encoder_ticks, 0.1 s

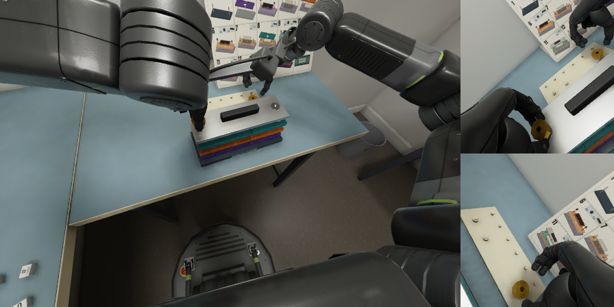R joints 108 53 -87 99 87 -60 13, 587 -199 68, 0 0 -100, 82 57 0, 45, tips 15 16 124, 23 76 126, 6 76 125, -10 41 66, -22 39 59. L joints 126 18 -88 121 -102 97 -74, 423 -4 127, 0 0 -100, -100 -7 0, 23, tips 14 -28 124, 23 -67 126, 6 -65 125, -10 -43 56, -22 -42 51. Torso joints 144. Base. Camera 180 -17 400, 47 -13 -87, -20 -98 4
3277,2653,1058,3173,3035,1364,2191,45,15,16,124,23,76,126,6,76,125,-10,41,66,-22,39,59,3487,2249,1043,3429,889,3151,1209,23,14,-28,124,23,-67,126,6,-65,125,-10,-43,56,-22,-42,51,144,0,0,2048

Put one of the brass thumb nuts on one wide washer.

3265,2657,1051,3185,3004,1378,2221,41,15,20,124,23,73,125,6,73,125,-10,40,65,-21,39,59,3485,2248,1041,3428,889,3150,1209,8,17,-47,118,22,-54,123,6,-58,123,-11,-43,56,-21,-42,51,144,0,0,2048
